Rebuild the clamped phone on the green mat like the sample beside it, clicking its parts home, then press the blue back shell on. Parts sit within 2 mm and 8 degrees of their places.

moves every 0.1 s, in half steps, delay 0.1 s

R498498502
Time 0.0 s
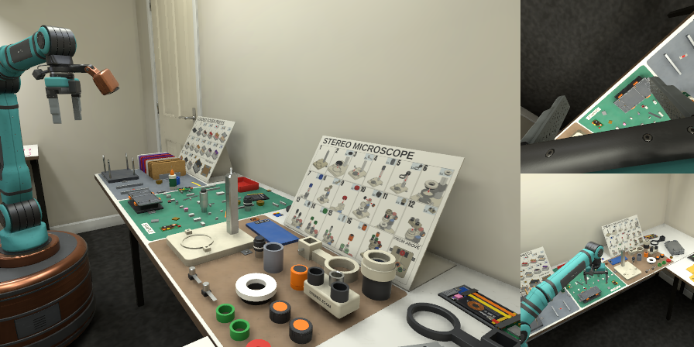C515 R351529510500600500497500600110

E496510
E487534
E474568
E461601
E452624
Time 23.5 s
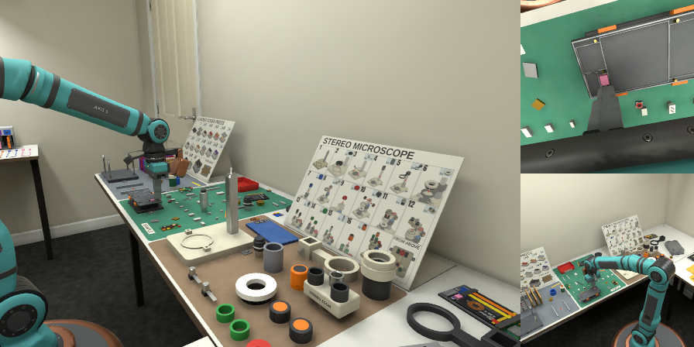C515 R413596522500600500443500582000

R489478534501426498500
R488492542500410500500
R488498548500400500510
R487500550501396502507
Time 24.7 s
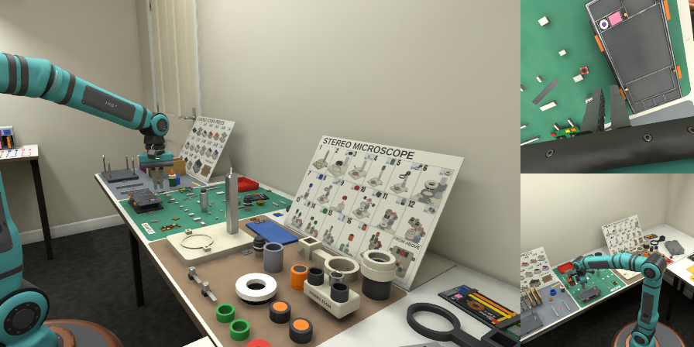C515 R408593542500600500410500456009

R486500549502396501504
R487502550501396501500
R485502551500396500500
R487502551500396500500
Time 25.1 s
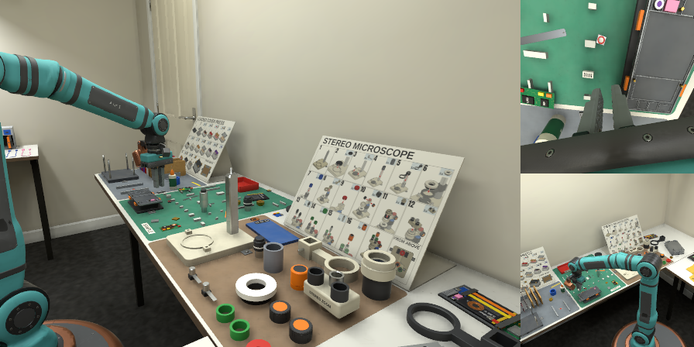C515 R406594550500600500447500415013

R485502550500394500503
R485502550500394500500
R485500549500396500500
R486502546500400500500
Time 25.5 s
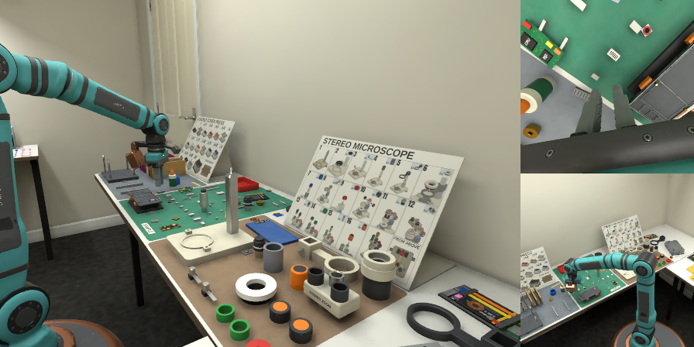C515 R404595558500600500500500400016

R486502542500408500504
R490500537500422500500
R492500529500436500500
R493500521500452500500
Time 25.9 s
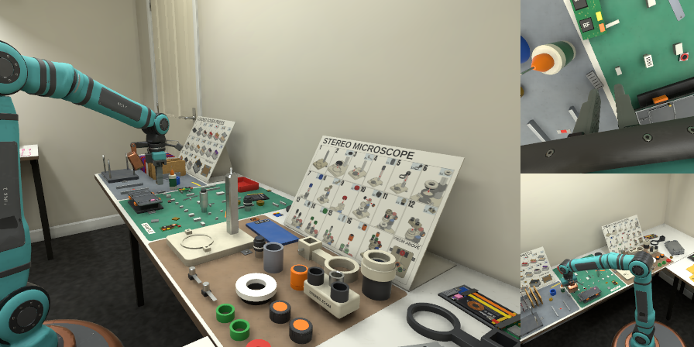C515 R402595565500600500548500412020

R495498516500464500500
R494498511502476501500
R496498507500482500500
R497498506500488500500
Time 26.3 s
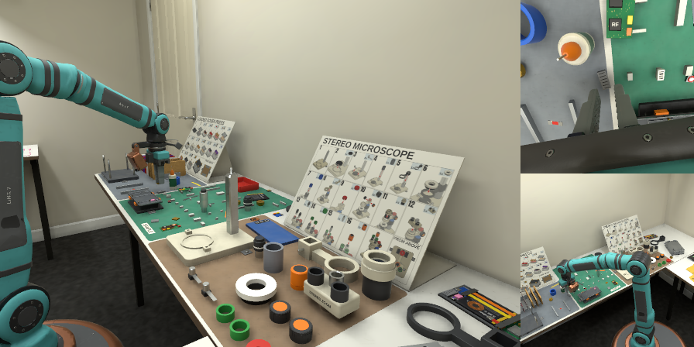C515 R401595568500600500567500425020

R499498504500492500500
hold
hold
R499498499
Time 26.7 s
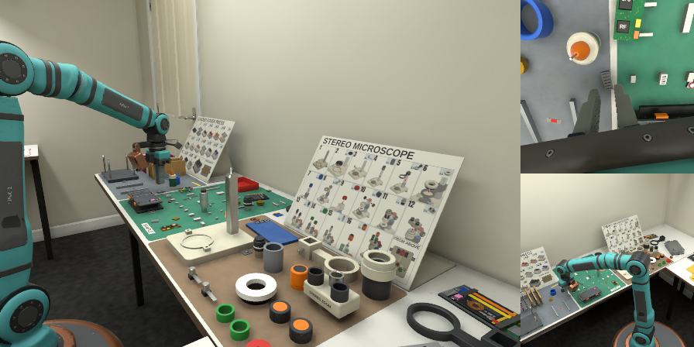C515 R401595569500600500571500429020

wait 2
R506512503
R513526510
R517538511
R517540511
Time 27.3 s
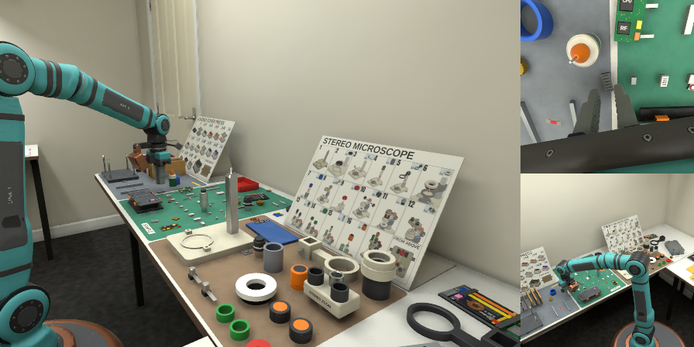C515 R401597570500600500571500429020

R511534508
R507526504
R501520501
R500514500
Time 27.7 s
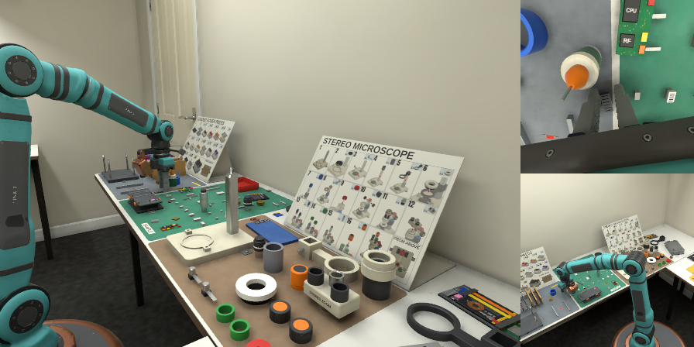C515 R404603571500600500571500429020

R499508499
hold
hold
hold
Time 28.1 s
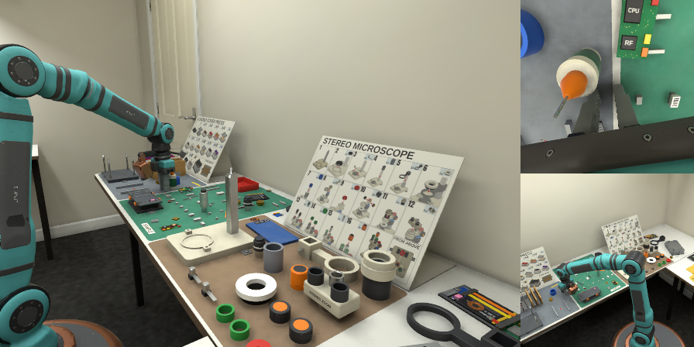C515 R404605571500600500571500429020

R499480499
R497462500500504500500
R487446507503522500500
R473444516506544503504
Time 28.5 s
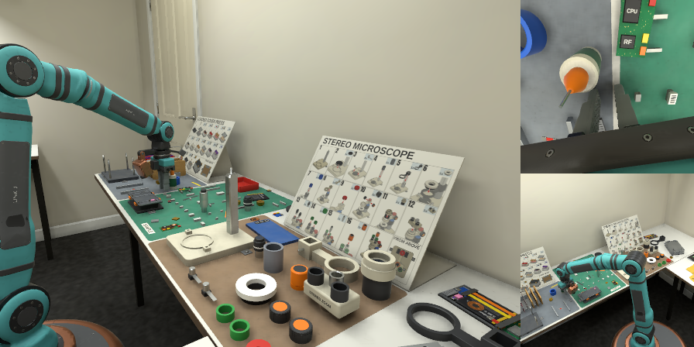C515 R404602572500600500570500429020

R458456527509570505500
R447472531509588508503
R442486535509598511500
R439492538509602514500
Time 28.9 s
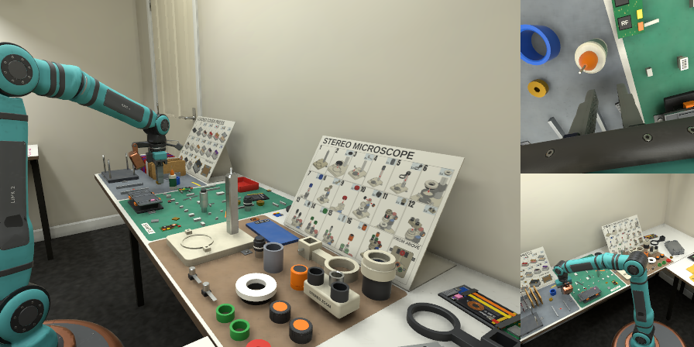C515 R398596575498600504541504409027

R437496538507604515500
R438496539507604516505
R439496539507604517500
R438496538505604518500
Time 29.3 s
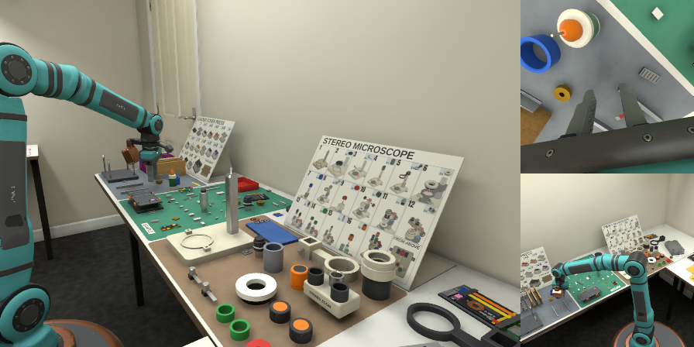C515 R388596582495599510487509401032

R442496536504600520500
R444496534505592520505
R454496528503578519500
R461496522503562515503
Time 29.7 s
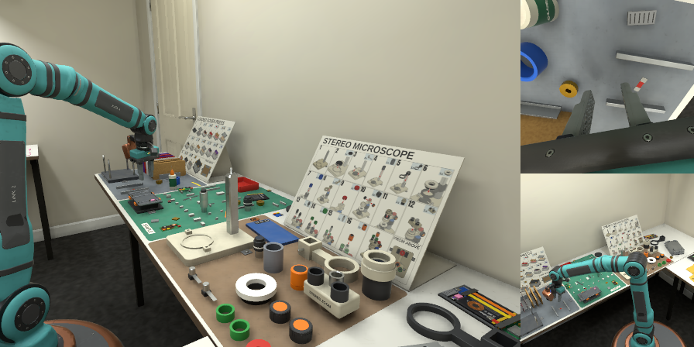C515 R380595587492598516439507421037

R472496516502546512500
R477496511501534510500
R485496508502524507500
R488498506501518506500
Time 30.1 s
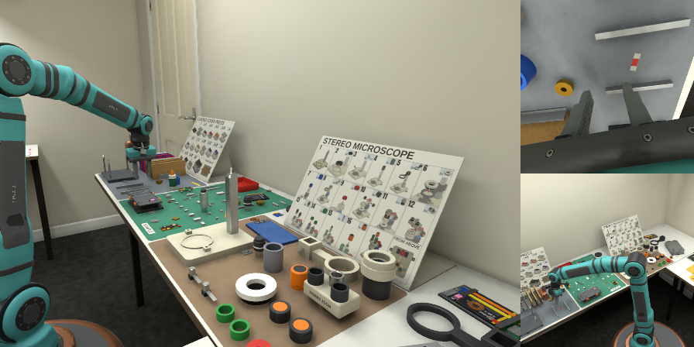C515 R375595590490598519421503439040

R492498504500512503500
R494498501500510503500
hold
hold
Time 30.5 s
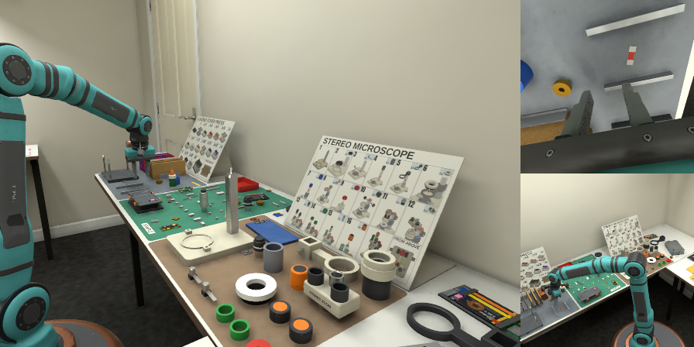C515 R374595591489597520416502445040

hold
R498498499
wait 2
R506486487497496498500
R515478469494494494500
R535480435488486490500
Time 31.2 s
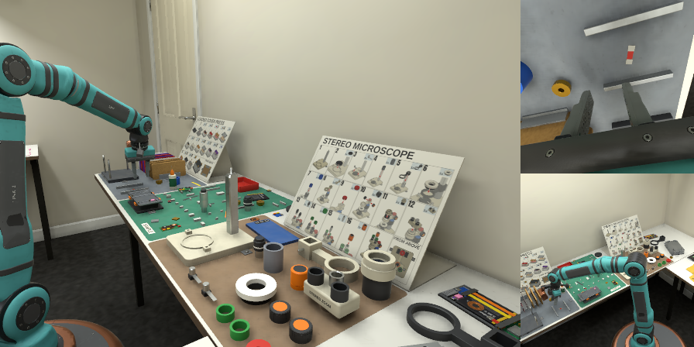C515 R374595591489597520416501445040

R551492405483480486500
R558504392479476485500
R557510395479478485500
R547508415481480488500
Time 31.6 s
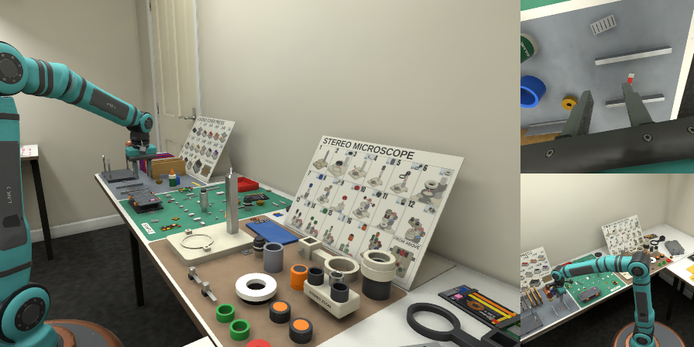C515 R380593579493599512421502438040

R535508433485486490500
R525504453490490494500
R518502465491492495500
R512502476
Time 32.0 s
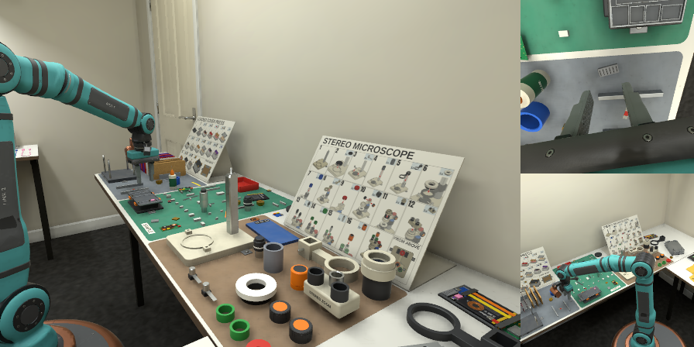C515 R387595568498600503427501431040

R510500481494496497500
R504500487
hold
hold
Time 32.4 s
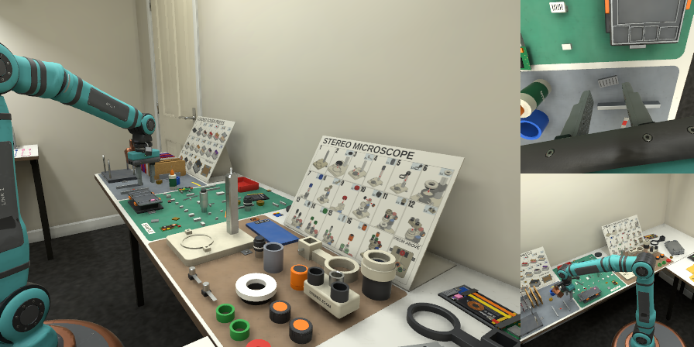C515 R388595565500600500429500430040

hold
R499514499
R496528499501498499500
R496540499
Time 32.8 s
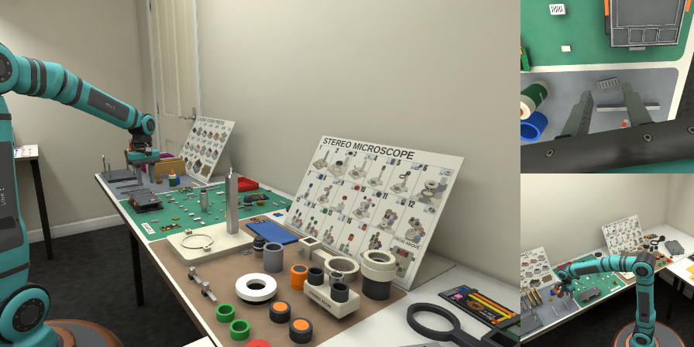C515 R388596565500600500429500429040

R496540499
R496534499
R499528499
R499520499
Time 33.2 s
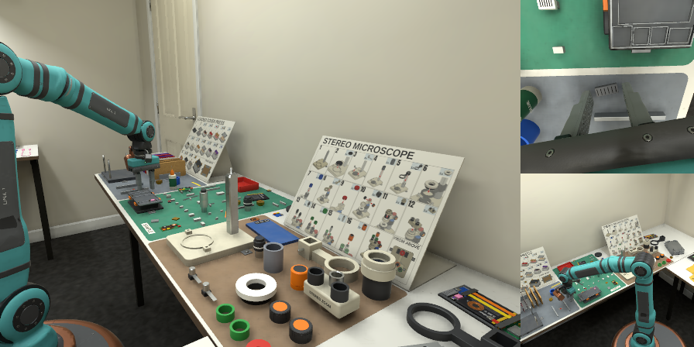C515 R388602565500600500430500429040

R499514499
hold
hold
hold
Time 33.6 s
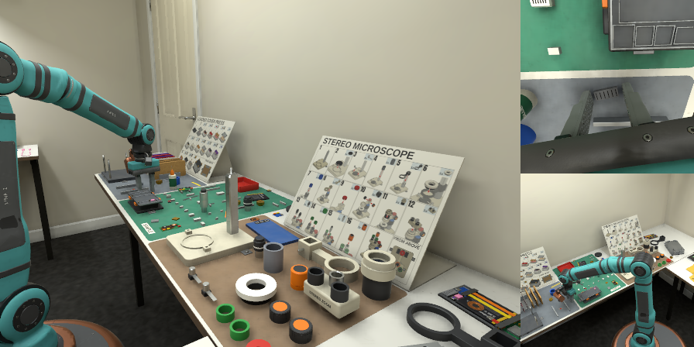C515 R388605565500600500430500429040

hold
R499498499500500500487
hold
hold
hold
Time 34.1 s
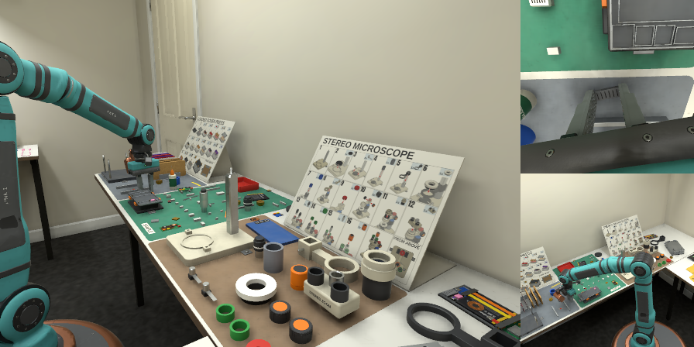C515 R388605565500600500430500429031

R501496499
R501480499
R501462496
R509434480500502500500
R520418458500504500500
R540428421500510500500
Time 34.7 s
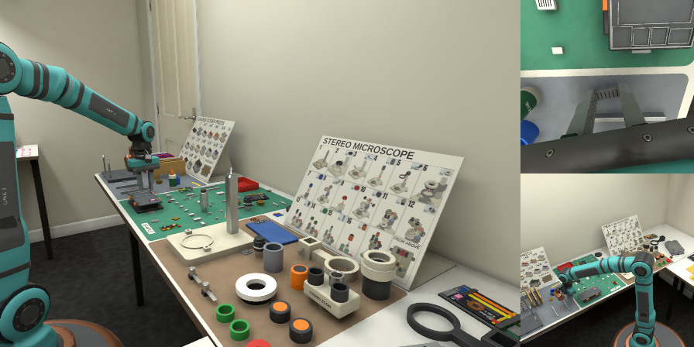C515 R388601564500600500430500429031

R558452385500514500500
R571476359500518500500
R576490349500518500500
R573498353500518500500
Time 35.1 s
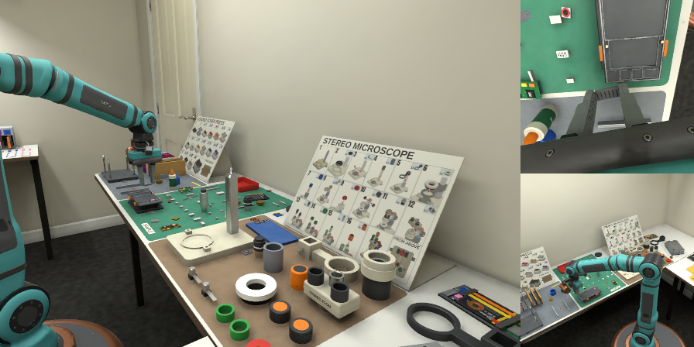C515 R395592550500600501426500433031

R567502363498516499500
R557502386498514499500
R544500408498510499500
R534500431498508499500
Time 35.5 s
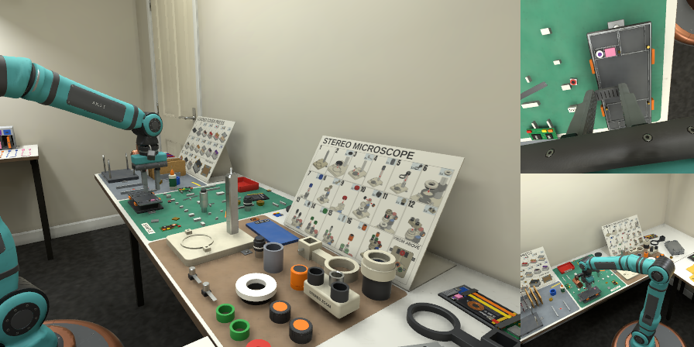C515 R406592529500600501420500440031

R525500449498506499500
R518500464
R512498472
R509498480500502500500
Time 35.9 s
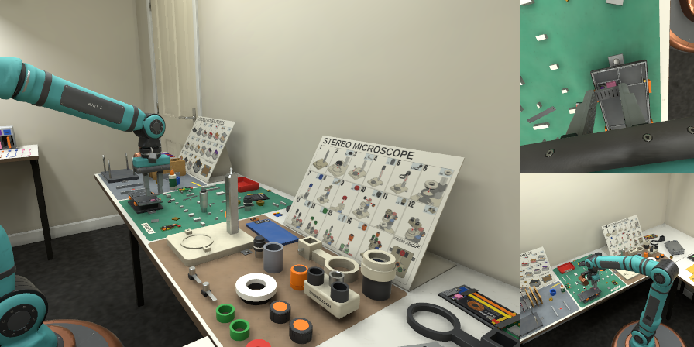C515 R411592520500600500418500443031

R506498485
R504498491500502500500
hold
hold
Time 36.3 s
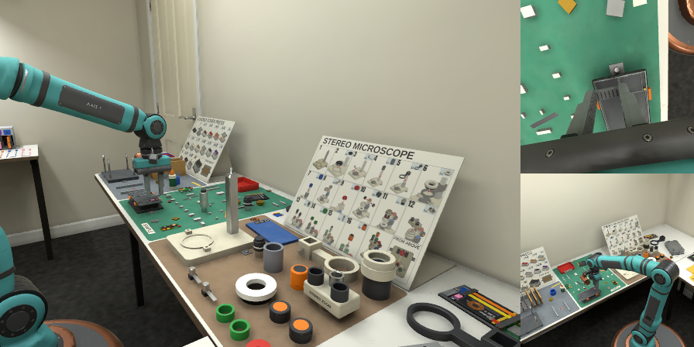C515 R412592517500600500417500444031

hold
R499508497
R499516497
R499522497
R499520497
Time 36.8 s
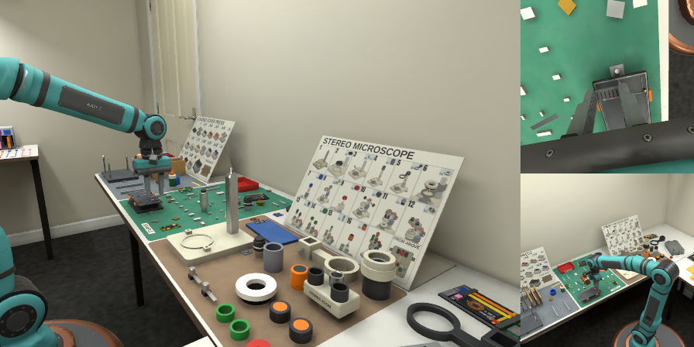C515 R412593517500600500417500444031

R499516497
R499512497
hold
R498504499500500500510
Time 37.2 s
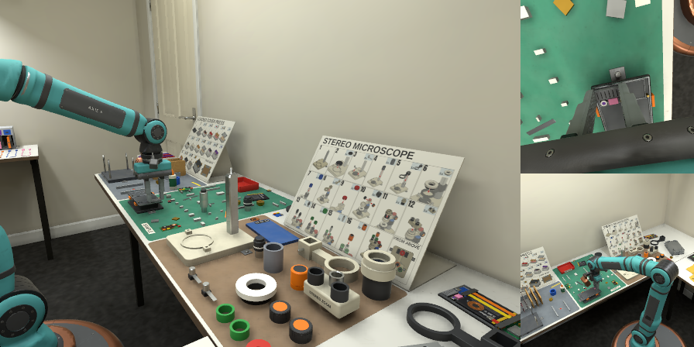C515 R412596517500600500417500444031

R498500499500500500504
hold
hold
hold
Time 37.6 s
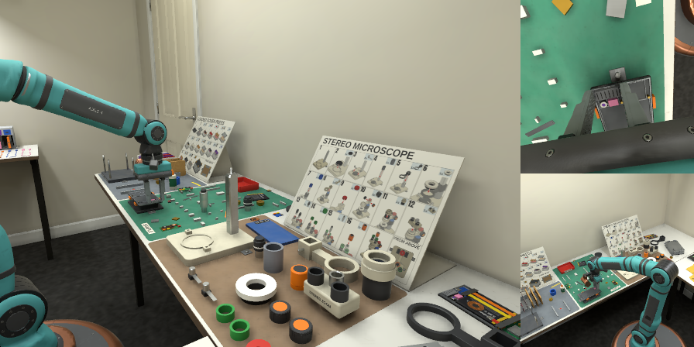C515 R412597517500600500417500444035

hold
R499480497
R505462496500504500500
R529444486500516500500
R559438472500534500500
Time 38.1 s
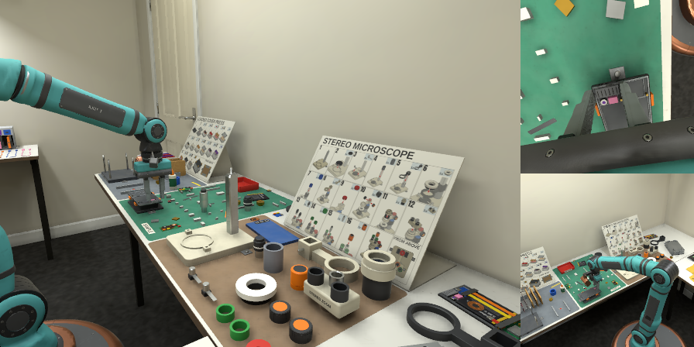C515 R413594517500600500417500445035

R599452454500554500500
R631470442500572500500
R651486434500582500500
R663494431498588499500
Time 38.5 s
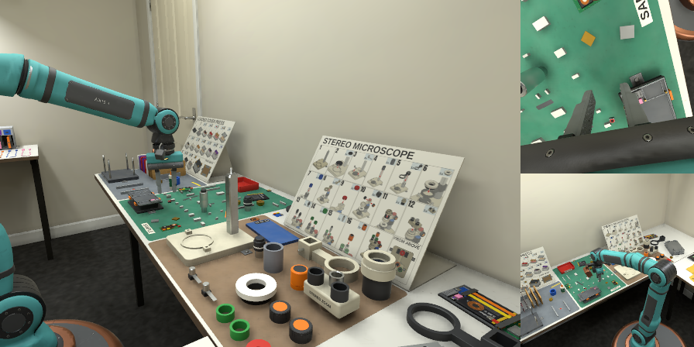C515 R427587511499600501405500470035

R669498436499588498500
R675500445498586498500
R679500461498584498500
R680500475498580498500
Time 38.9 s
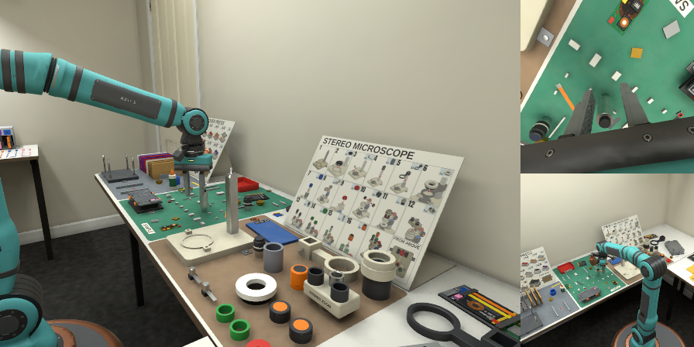C515 R453587502499600501401499515035

R682500489500576498500
R682500502499572498500
R679498515499568498500
R678498527499564498500
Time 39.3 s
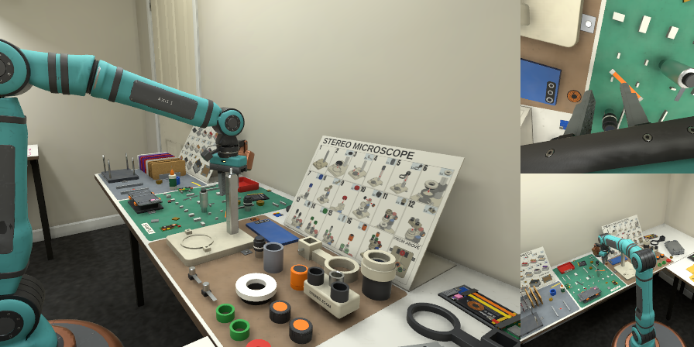C515 R480587500499600501415499553035

R668500531499560498500
R653502533499554498500
R627510528500544497500
R596520522500532497500
